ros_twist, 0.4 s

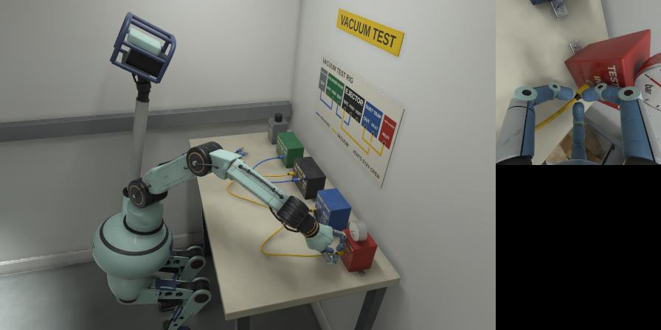R 572 -484 51, 65 -9 -76, 40 -81 44, 16, tips 0 -17 133, 13 7 131, -14 8 132. Base. Camera 76 -1175 911, 22 81 -55, 97 -25 2

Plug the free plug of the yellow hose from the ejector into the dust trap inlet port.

twist: {linear: {x: -0.003, y: 0.000, z: 0.005}, angular: {x: 0.00, y: 0.00, z: 0.00}}
gripper: {position: 0.021}
thumb: {thumb_x: 0.000, thumb_y: 0.001, thumb_z: -0.003}
index: {index_x: 0.000, index_y: 0.000, index_z: 0.000}
middle: {middle_x: -0.003, middle_y: 0.001, middle_z: 0.000}
cmd_vel: {linear: {x: 0.000, y: 0.000}, angular: {z: 0.000}}
